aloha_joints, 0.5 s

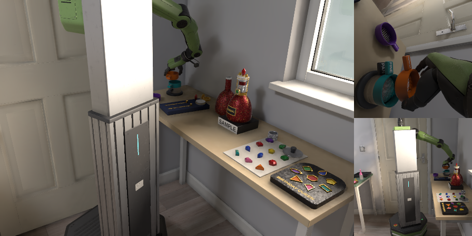R joints -44 62 40 59 4, 171 -672 885, 46 -40 -79, 66 75 0, 49, tips 15 5 125, 16 92 126, 6 45 63, -10 43 56. Torso joints 829. Base. Camera -886 739 1378, 53 -74 -41, -81 -59 2
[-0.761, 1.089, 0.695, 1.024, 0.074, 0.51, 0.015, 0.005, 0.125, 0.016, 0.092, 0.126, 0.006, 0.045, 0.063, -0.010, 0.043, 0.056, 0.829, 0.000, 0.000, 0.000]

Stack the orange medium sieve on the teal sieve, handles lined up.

[-0.717, 1.050, 0.631, 1.009, 0.062, 0.36, 0.015, 0.015, 0.125, 0.016, 0.081, 0.127, 0.006, 0.045, 0.063, -0.010, 0.043, 0.056, 0.829, 0.000, 0.000, 0.000]
